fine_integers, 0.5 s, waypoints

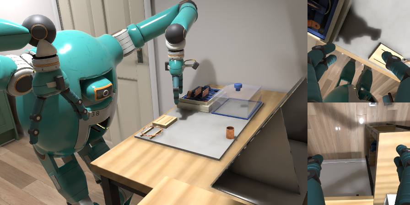R 311 -295 161, 0 0 -100, 0 100 0, 126, tips 0 -75 146, 12 74 147, -12 74 147. L 371 190 92, -4 3 -100, 46 -89 -5, 83, tips 0 51 145, 12 -49 147, -12 -49 147. Base. Camera 878 -652 437, -56 75 -35, 82 57 -8
31117,-29466,16123,6,31401,-21,12610,0,-7489,14558,1151,7364,14674,-1152,7364,14674,37077,19043,9202,-30107,-7293,543,8270,0,5077,14528,1151,-4899,14668,-1152,-4906,14673,0,0,0

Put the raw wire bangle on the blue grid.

31105,-29485,16109,1,31399,-8,12610,0,-7487,14559,1151,7361,14675,-1152,7360,14675,36939,6599,6708,-27076,-15651,256,8335,0,5106,14525,1151,-4942,14666,-1152,-4948,14670,-3,0,0
